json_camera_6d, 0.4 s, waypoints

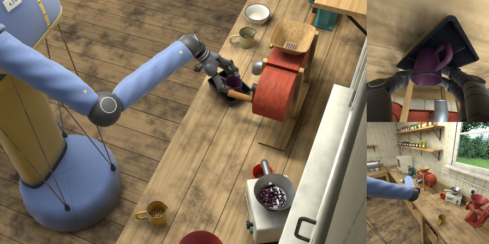R 204 -165 2176, 66 55 51, 21 -79 58, 59, tips 0 -44 176, 15 37 178, -15 38 178. Camera 2586, -5 -60 -80
{"arm": {"position": [0.204, -0.165, 2.176], "rotation": [-0.719, 0.278, 0.637, 0.206, -0.791, 0.577], "gripper": 0.059, "thumb": [0.000, -0.044, 0.176], "index": [0.015, 0.037, 0.178], "middle": [-0.015, 0.038, 0.178]}}

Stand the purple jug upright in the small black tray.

{"arm": {"position": [0.204, -0.165, 2.176], "rotation": [-0.719, 0.280, 0.637, 0.205, -0.790, 0.578], "gripper": 0.072, "thumb": [0.000, -0.051, 0.176], "index": [0.015, 0.045, 0.178], "middle": [-0.015, 0.046, 0.178]}}
